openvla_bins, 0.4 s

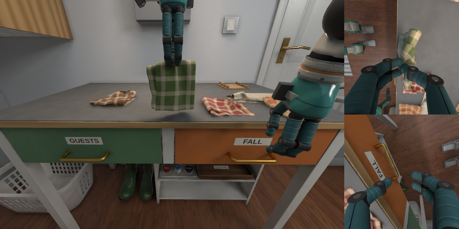R 238 58 287, 0 80 60, -33 56 -76, 38, tips 0 -28 145, 12 27 146, -12 27 146. L 2 -135 303, 0 90 43, 2 -43 90, 0, tips 0 6 142, 12 -6 144, -12 -6 144. Base. Head 0 25. Camera 345, 0 -91 -42

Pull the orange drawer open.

135 152 142 167 114 112 72 128 126 128 128 128 128 128 128 128 128 128 128 128 128 128 0 128 128 128 128 128 128 128 128 128 128 128 128 128 128
